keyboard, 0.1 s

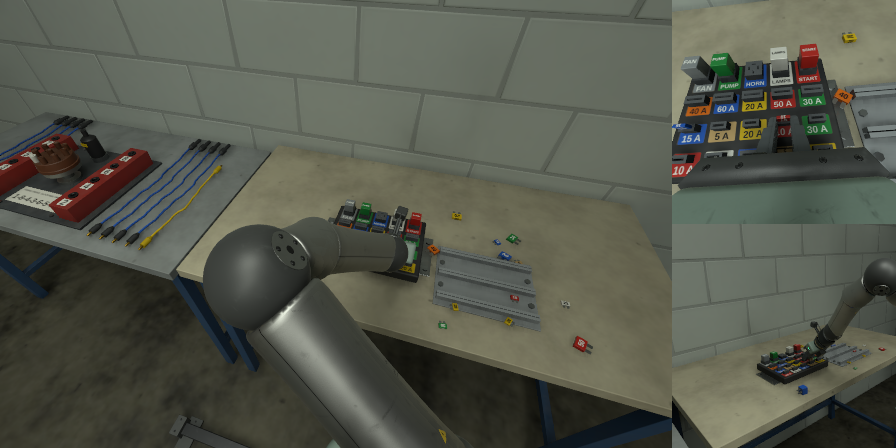R 152 633 539, 21 70 68, 96 0 -29, 18. Base. Camera 688, 0 71 70, 100 0 0

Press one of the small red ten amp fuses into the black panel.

> x18
